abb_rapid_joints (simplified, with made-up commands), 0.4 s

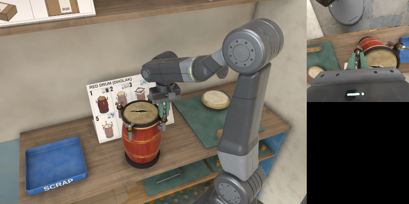R joints -4 16 99 0 66 27, 440 -40 305, 0 0 -100, 39 92 0, 13. Torso joints 474. Base. Camera -112 510 967, 59 -52 -62, -66 -75 0
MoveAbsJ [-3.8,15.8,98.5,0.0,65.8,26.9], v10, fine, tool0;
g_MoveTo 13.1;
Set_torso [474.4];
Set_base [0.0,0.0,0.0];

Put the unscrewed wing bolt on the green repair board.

MoveAbsJ [-3.7,15.2,97.5,0.0,67.5,26.6], v30, fine, tool0;
g_MoveTo 0.0;
